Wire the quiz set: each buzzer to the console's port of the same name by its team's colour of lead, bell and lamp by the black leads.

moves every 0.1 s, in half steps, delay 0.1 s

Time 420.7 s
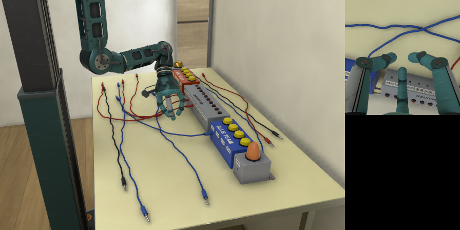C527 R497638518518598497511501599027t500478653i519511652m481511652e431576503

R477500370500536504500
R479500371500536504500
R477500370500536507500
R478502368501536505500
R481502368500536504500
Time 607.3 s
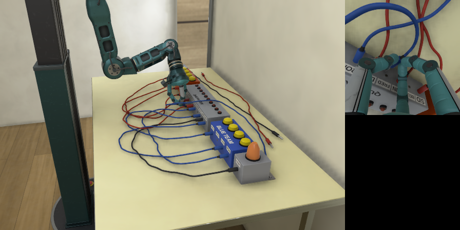C527 R505648577505600502466500594003t500483652i505503650m494504649e434605575

R496500500499494495500
R491500499500486488500
R487498499500482484500
R488498500502484485500
R493498500501490491500
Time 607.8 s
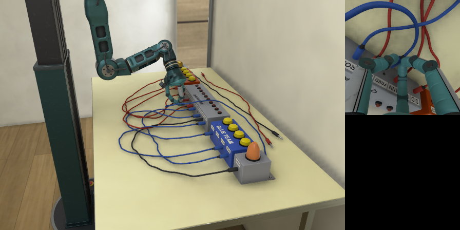C527 R503648577515599503457504590003t500483652i505503650m494504649e426606572

hold
hold
hold
hold
R501500498
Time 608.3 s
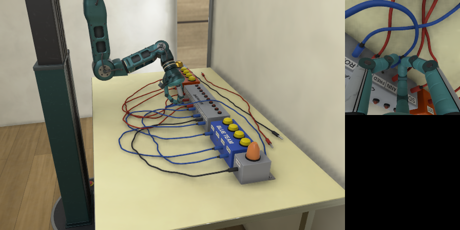C527 R503648577516599503455504589003t500483652i505503650m494504649e425606572

R501502498500498500500
R507502500
R511500502
R516500505
R514500504
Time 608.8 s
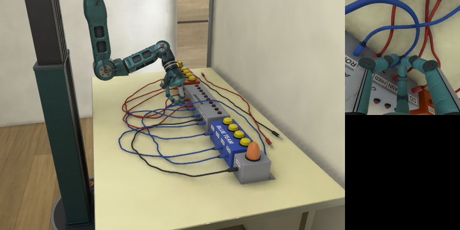C527 R505648577516599503454504589003t500483652i505503650m494504649e426606572

R510500503
hold
hold
R500500500
hold
R506500501502500497500
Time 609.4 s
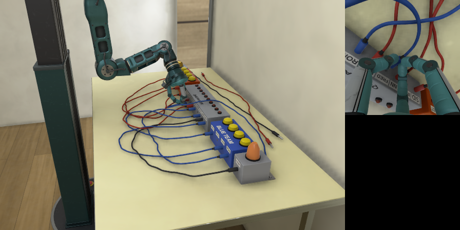C527 R507648578516599503454504589003t500483652i505503650m494504649e428606573

R512500503503500490500
R516498505503500488500
R520496505504500486500
R526494506504500481500
R528496507505500480500
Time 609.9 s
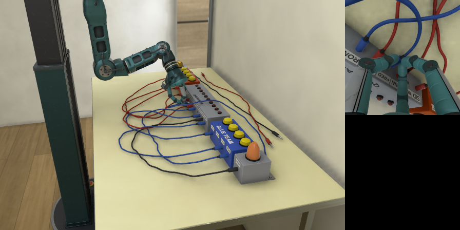C527 R509648578524597506455506589003t500483652i505503650m494503649e425606572

R531494511505500480500t500530481m527484475
R537492513504500481500
R543490514
R544496517t500519488i469482474m517490485
R545496515502498497500t500519488i467481473m517490485
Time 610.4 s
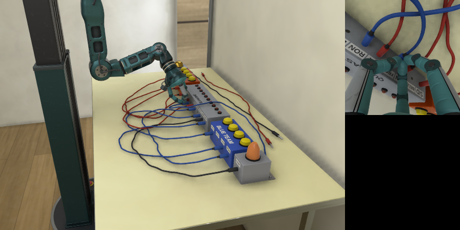C527 R510647579532595506456509590000t500490649i511506653m500500645e424606572

R541500513503498499500t500520487i465480470m517490484
R515508502500498504500i468481472m517490484
R513510501501500503500t500517491i472484478m513493489
R511510502t500513493i476486483m509495493
R511510502t500509495i481489487m504497496
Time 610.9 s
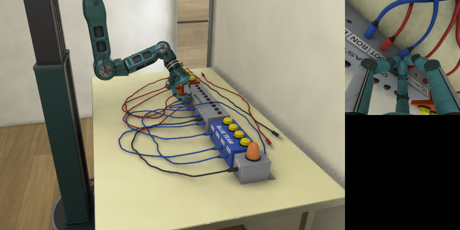C527 R514646580532595508455508589000t500489649i510505652m501499645e427606572

Rt500505498i486492492m500500499
R506504501500500500500t500501500i491495495m495503503
Rt500501500i492496496m494504504
hold
Rt500503499i490494495m496502503
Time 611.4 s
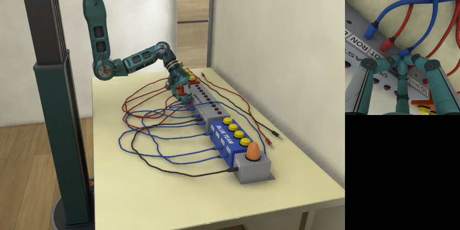C527 R514646580532594508455508589000t500487651i510506653m500500646e426606572

Rt500505498i489494494m498501502
Rt500506498i488493493m499501501
R502502501500500500500i487492493
Rt500503499i491495496m496503503
hold
Ri491495495m496502502
R502500501500500500500
hold
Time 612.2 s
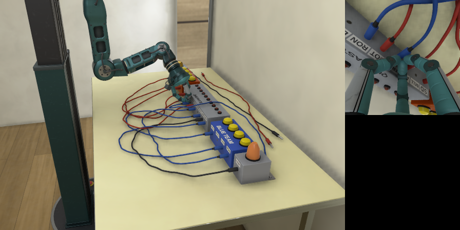C527 R514646580533594508455508589000t500488651i510506653m499501647e425606572

hold
hold
R503502502499500502500
R505502503498500503500t500501499i495497496m495503502
R502504501497496505500t500496500i502501498m488507504
R497506498496492507500t500492501i508505500m483510505
